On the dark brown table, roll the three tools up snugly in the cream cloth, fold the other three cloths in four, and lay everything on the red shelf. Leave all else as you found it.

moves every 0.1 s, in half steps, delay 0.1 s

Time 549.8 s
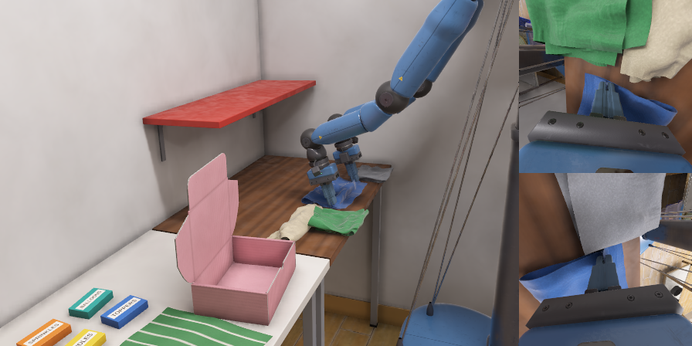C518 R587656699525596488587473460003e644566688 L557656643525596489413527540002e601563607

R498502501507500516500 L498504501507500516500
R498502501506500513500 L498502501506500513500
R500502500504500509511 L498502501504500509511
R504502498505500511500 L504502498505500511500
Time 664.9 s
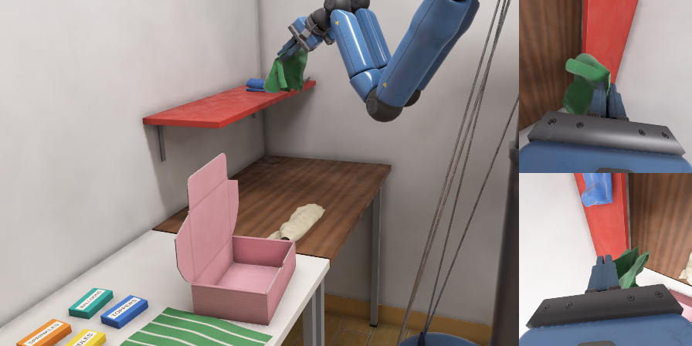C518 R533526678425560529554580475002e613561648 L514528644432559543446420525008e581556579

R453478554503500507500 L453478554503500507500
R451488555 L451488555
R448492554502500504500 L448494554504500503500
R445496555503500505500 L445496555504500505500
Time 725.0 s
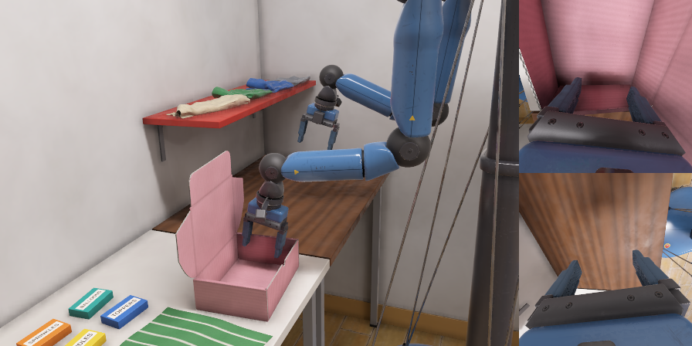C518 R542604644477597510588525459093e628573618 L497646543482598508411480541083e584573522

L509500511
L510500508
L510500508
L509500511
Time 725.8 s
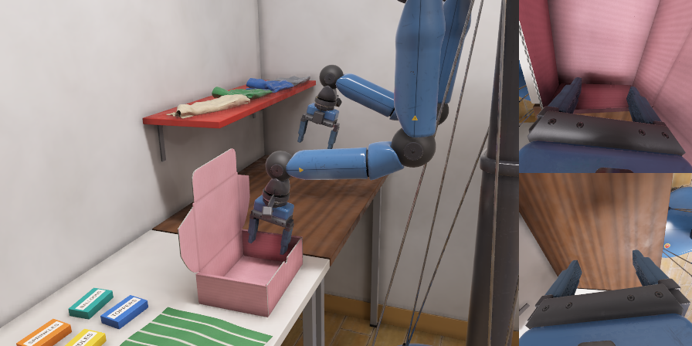C518 R542604644477597510588525459093e628573618 L501646548482598508411480541083e587573521

L511500510
L510500508
L507500508
L506500506
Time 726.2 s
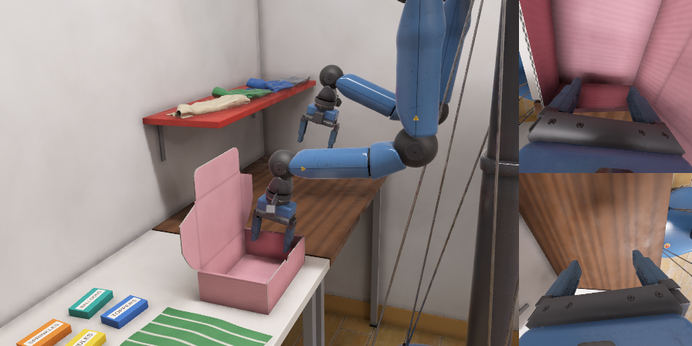C518 R542604644477597510588525459093e628573618 L502646550482598508411480541083e588573521

hold
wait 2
L499498498
L498496497
L499490494
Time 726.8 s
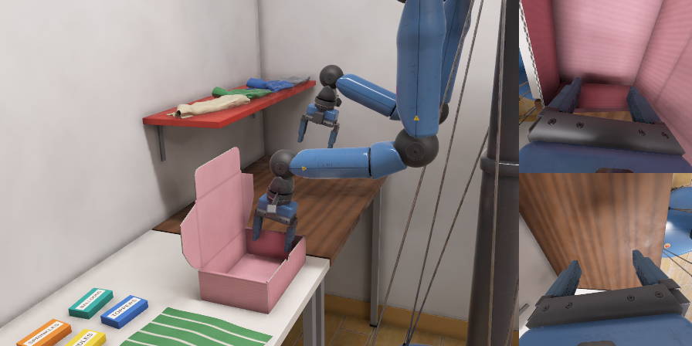C518 R542604644477597510588525459093e628573618 L503646550482598508411481541083e588573521

L499484491
L501472490
L503458494
L505444497
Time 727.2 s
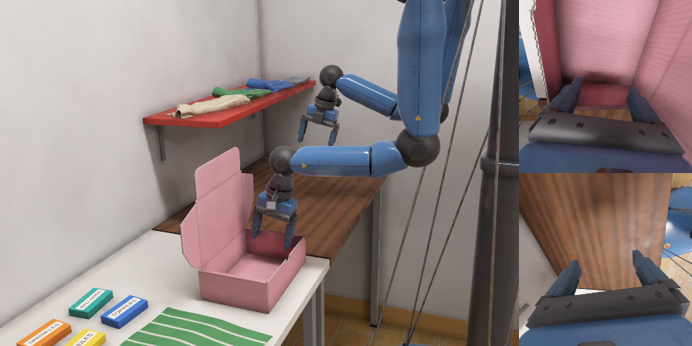C518 R542604645477597510588525459093e628573618 L503642549482598508411480541083e589573521

L507434496500500500504
L511434498
L514438504500500500507
L518442508
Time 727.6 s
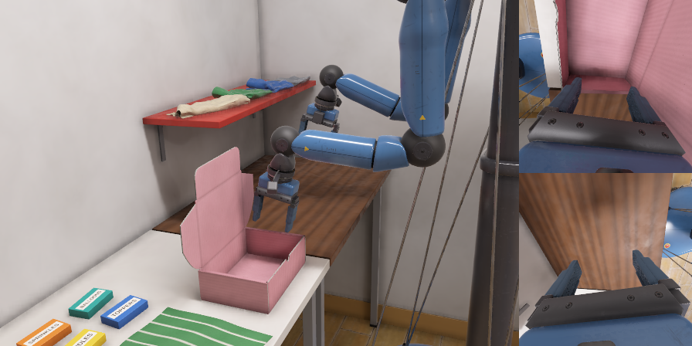C518 R542604644477597510588525459093e628573618 L505627548482598508411480541083e592573520

L523444512501500502505
L524446514
L524446516501500502500
L526448520502500503500
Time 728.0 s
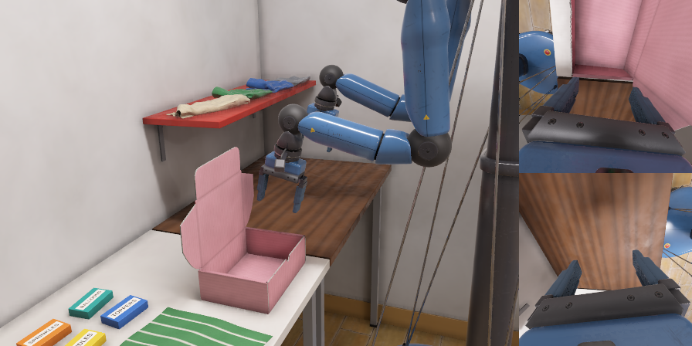C518 R542604644477597510588525459093e628573618 L510614551480598508411479541091e595572518

L529450522
L527456521501500502500
L523464519501500502500
L518476515503500501500
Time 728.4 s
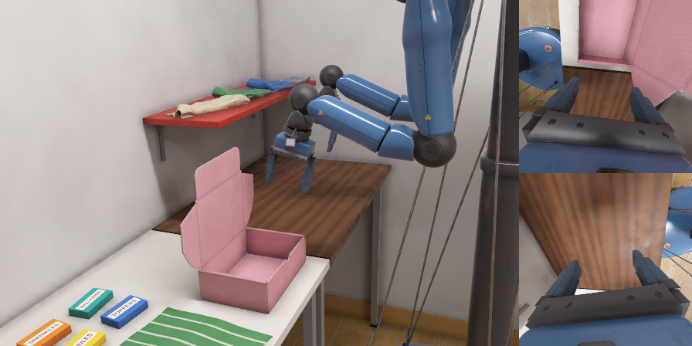C518 R542604644477597510588525459093e628573618 L515605555478597509412477541091e596572516

L511486510
hold
L501498502
hold
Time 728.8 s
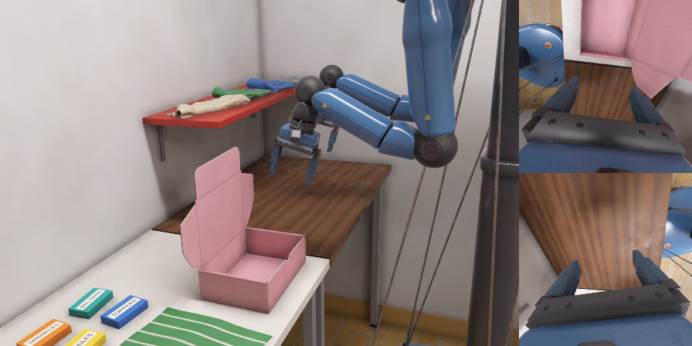C518 R542604644477597510588525459093e628573618 L518601557478597510412476541091e596572515

hold
hold
hold
hold
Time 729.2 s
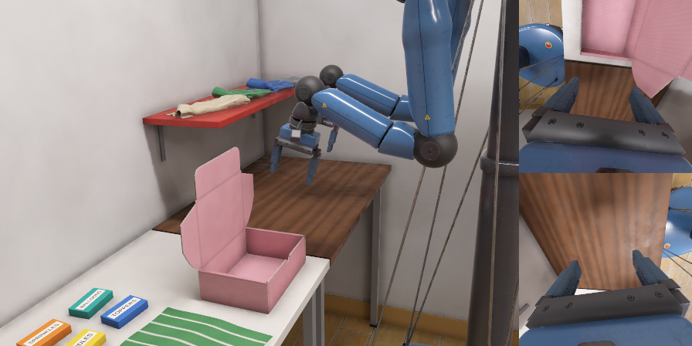C518 R542604644477597510588525459093e628573618 L518601557478597510412476541091e596572515

hold
hold
hold
hold
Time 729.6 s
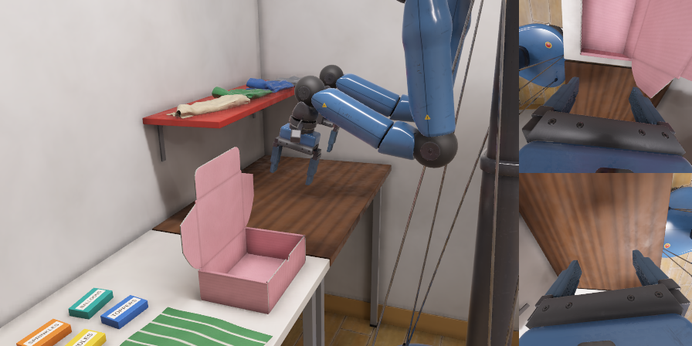C518 R542604644477597510588525459093e628573618 L518601557478597510412476541091e596572515

done
